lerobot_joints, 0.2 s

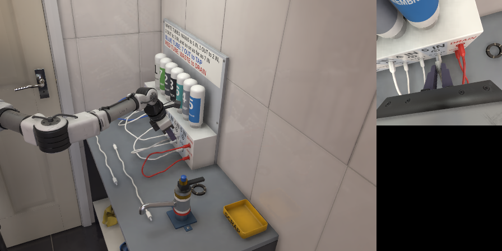R joints 61 92 -90 89 78 -65 33, 882 -163 123, 47 -1 -88, -3 -100 0, 12. Torso joints 646. Base. Camera 421 -1169 856, 40 75 -52, 90 -44 5
{"j1.pos": 61.4, "j2.pos": 92.4, "j3.pos": -90.5, "j4.pos": 89.5, "j5.pos": 77.9, "j6.pos": -65.4, "j7.pos": 32.7, "grip.pos": 11, "t1.pos": 646.4, "forward.pos": 0.0, "left.pos": 0.0, "turn_left.pos": 0.0}

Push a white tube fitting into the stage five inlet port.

{"j1.pos": 61.0, "j2.pos": 91.6, "j3.pos": -91.0, "j4.pos": 88.7, "j5.pos": 77.4, "j6.pos": -65.0, "j7.pos": 31.5, "grip.pos": 0, "t1.pos": 646.5, "forward.pos": -0.1, "left.pos": 0.0, "turn_left.pos": 0.0}
